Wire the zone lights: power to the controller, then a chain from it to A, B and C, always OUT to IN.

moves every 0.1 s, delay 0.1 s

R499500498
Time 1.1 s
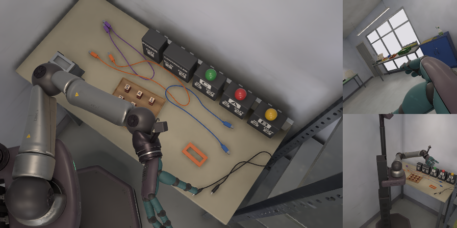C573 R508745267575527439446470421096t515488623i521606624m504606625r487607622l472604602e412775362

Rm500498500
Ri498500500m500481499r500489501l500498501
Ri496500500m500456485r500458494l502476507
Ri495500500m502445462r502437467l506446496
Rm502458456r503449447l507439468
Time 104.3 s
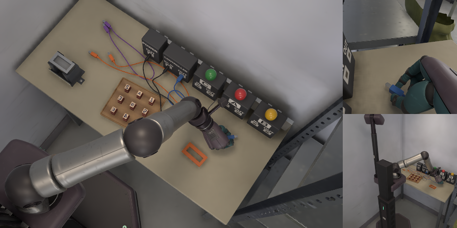C573 R557858337549585520537500407003t516534624i516559625m507544567r490541560l478541554e484747311

R500506499500499499500t500503499i500497499
Rt500501499i500499499
Rt500499500i500501500
R499500500t500497500i500503500
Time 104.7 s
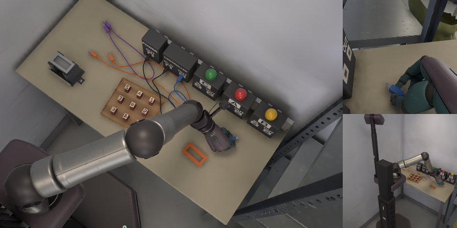C573 R558861337549585521539500408004t516533624i516559625m507544566r490541559l478541554e484749311

Rt500495500i499505500
Rt500494500i500506500m500499503r500500502l500499502
Rm500498504r500501503l501498503
Ri500503500m500498504r500500504
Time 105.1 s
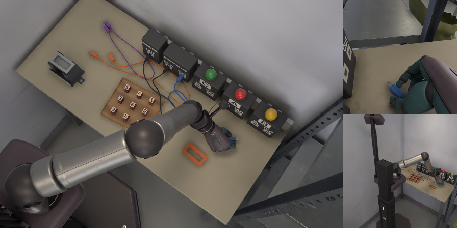C573 R558861337549585521539500408010t516528624i515564625m507543567r490541560l478541554e484749311

Rt499499500m499500502r500500502l501499503
Rm499500502r500500502l500500502
Rr500500502
Rm500500502l500500501
R499498499m500501502r500499501
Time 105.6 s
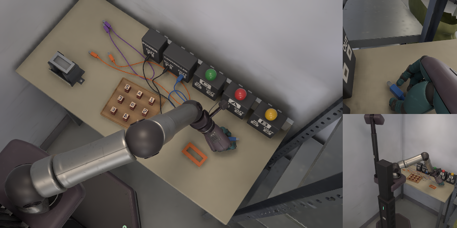C573 R558861337549585521539500408014t515526624i515567625m506542572r490541565l478539559e484749311

R498494501r500499501
R496489502
R494482505m500501501
R493477506
R493477506
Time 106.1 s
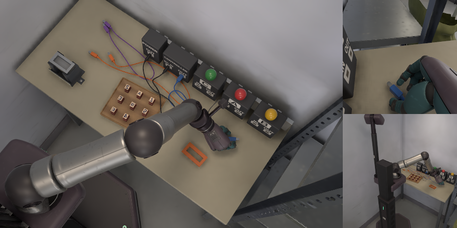C573 R557858338549585521539500408014t515526624i515568625m506543573r490540566l478539559e484747311

R494480505
R496487503
hold
hold
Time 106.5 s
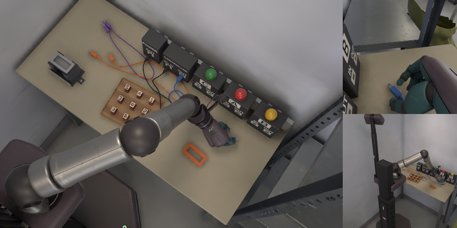C573 R556852340549585521539500408015t515526624i515568625m506543574r490540566l478539559e482742310

hold
R499499499500502500500
R499499499500505499500
R498500500501510498500
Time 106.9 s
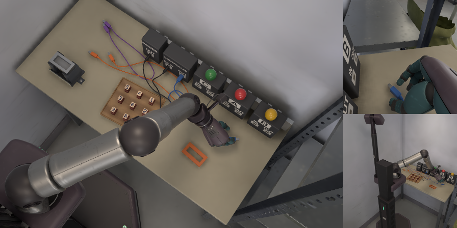C573 R555851340549585520538500408015t515526624i515568625m506543574r490540566l478539559e482741310

R498500501501515497500
R498500501501521497500
R498499501500525497500
R498500501500525498500
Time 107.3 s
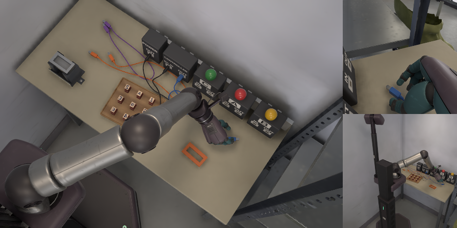C573 R555851340554583512522500402015t515526624i515568625m506543574r490540566l478539559e482744313

R498500501500523500500
R498500501500518501500
R498500500500513501500
hold
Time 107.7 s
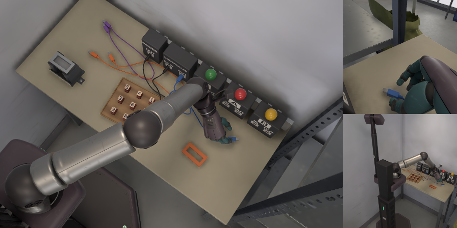C573 R555852340556583498497500400015t515526624i515568625m506543574r490540566l478539559e483752318

hold
hold
hold
R501502495505500499500t500504500i500496500
R502506491511500499500
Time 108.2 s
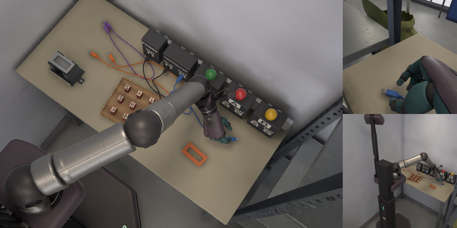C573 R555852339556583496493500400015t515526624i515568625m506543574r490540566l478539559e483754319

R502509486516500498500t500504500i500496500
R502511484519500499500t500504500i500496500
R501511484519500499500t500501500i500498500
R501511486518500499500t500503499i500496499m500500499
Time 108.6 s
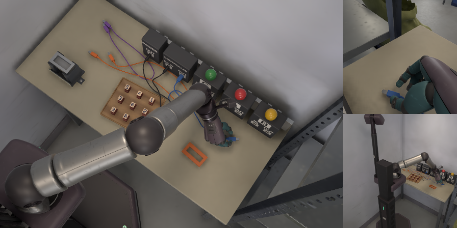C573 R556855337557582508493514401008t515531624i516563625m506543574r490540566l478539559e484750312

R500511490515500499500t500502500i500498500m500500501
R500510494511500499500t500503499i500497499m500501500
R499509498t501506498i501494498m500500498r500500498l501501498
R499508499t500498500i500501500m500501500r500500501l500500501
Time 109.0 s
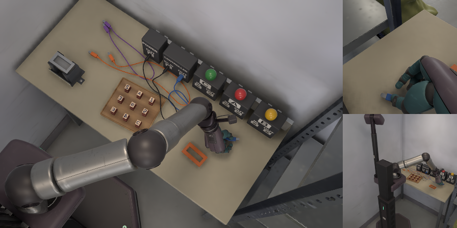C573 R557858334558579522493531405004t515533624i516560625m506543574r490540566l478539559e486747303

R499505502500499500500t500501500i500499500m500499500r500500501l501500500
R499504504t499505499i501496499m500500498r500500498l500500499
R500504507t498509498i501491498m500500497l501500497
R500503508498500501500i501493498m500500497
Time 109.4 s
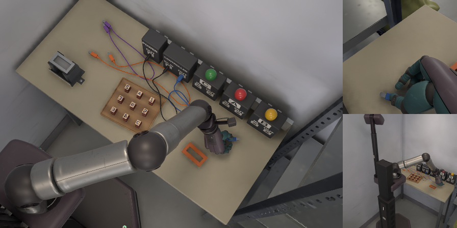C573 R557859334558578524494534406001t518534623i516557624m506543573r490540565l479539559e486748303

R500504508496500501500m500500497r500500497l501501497
R499504509494500501500t495493503i499509503m500500502r500500502l500500502
R499505509491500501500t494491503m500500502r500500502l500500502
R499505511488500501500t493489503i499509502l500499503
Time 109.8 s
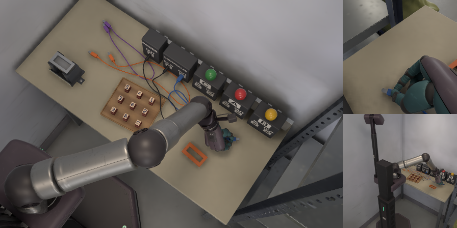C573 R557859336558579521493531405000t519540622i517554623m506544570r490540562l479540556e486750305

R500503509485500501500t494494501i499503500m500500502r500500502l500500502
R499502508483500501500t495499500
R499500508483500501500t500502499m500500502
R499500508485500501500t502504499
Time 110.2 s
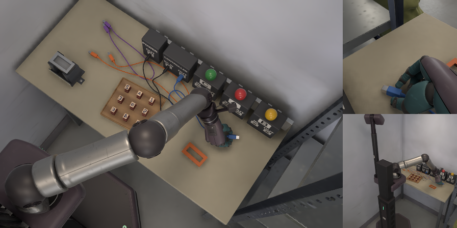C573 R557861339557582510493517402009t512529625i516561625m506544573r490540566l479539559e485756313

R499500507488500501500t503504499
R499499506492500501500t502506500i500496501
R499499504t501503500i500501500
Rt501503499i501496498m500500499
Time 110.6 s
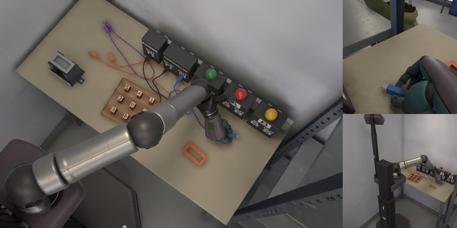C573 R557861341556583498493502400005t514533624i515562626m506544574r490540566l479539559e484762320

Rt501507497i502491496m500500497r500500497l500500498
R500499501t500504498i501494498l501500497
R500497500i500496499m500500497r500500497
R499495500m500500497r500500497l501501497
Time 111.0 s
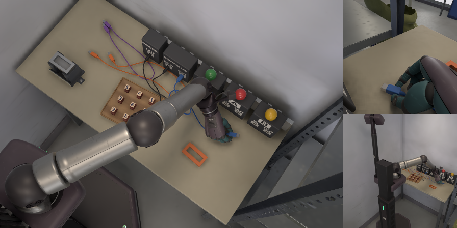C573 R557861342556583497493500400004t514533624i516560625m506544572r490540564l479539558e483763321

R499491499m500500497
R499487499m500500497r500501498
R499482499
R499479500
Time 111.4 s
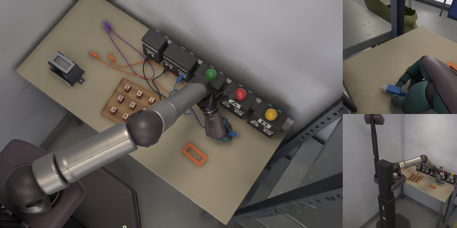C573 R557859342556583497493501400004t514533624i516560625m507544569r490541561l479540555e483761321

R499478500
R499479499
R499484499
R500489499
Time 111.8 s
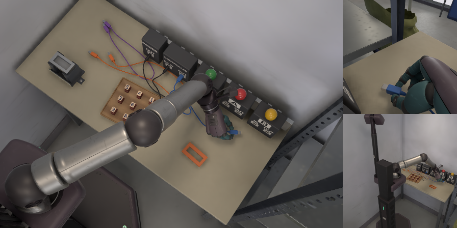C573 R557852342556583497493501400004t514533624i516560625m507544568r490541561l479540555e483756320

hold
hold
hold
R498497501499498498500
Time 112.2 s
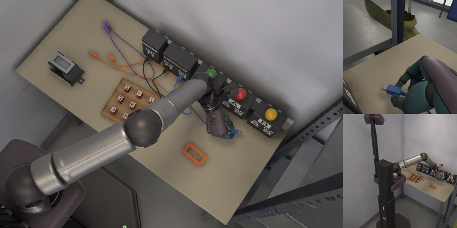C573 R557850342556583497493500400004t514533624i516560625m507544568r490541561l479540555e483754319

R496495502498494497500
R492491505497487496500
R489488507497480494500
R486486510496473493500
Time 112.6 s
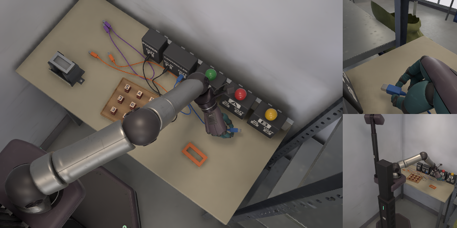C573 R556848343558581500502498400004t514533624i516560625m507544568r490541561l479540555e482752319

R484486512496468493500
R483489514496465494500
R483494514495463495500
R483499514494463497500
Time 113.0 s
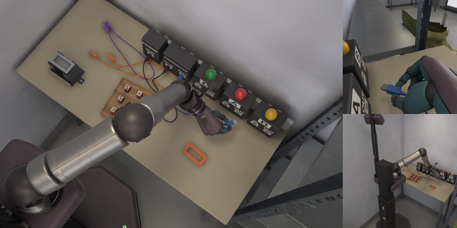C573 R552844348562577517536492407004t514533624i516560625m507544568r490541560l479540555e478740319

R484503515494463498500
R485507515494466499500
R488511515494469500500
R492514513494476500500
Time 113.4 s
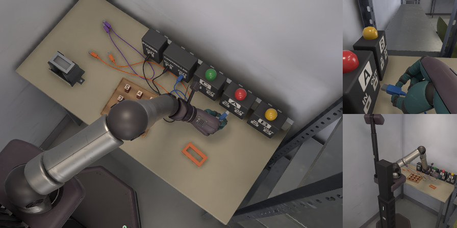C573 R547845354553577535569485429004t514533624i516560625m507544568r490541560l479540555e475734319

R496515512496483500500
R499513508497490500500
R500509506499495499500
R500505503
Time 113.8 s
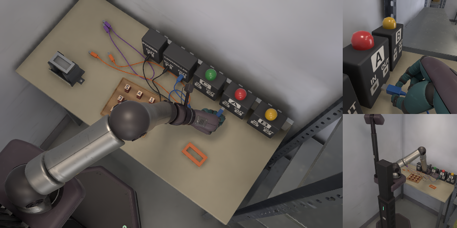C573 R545850357545579541581482444004t514533624i516560625m507544568r490541560l479540555e476736319

hold
hold
hold
R501499501
R502499502
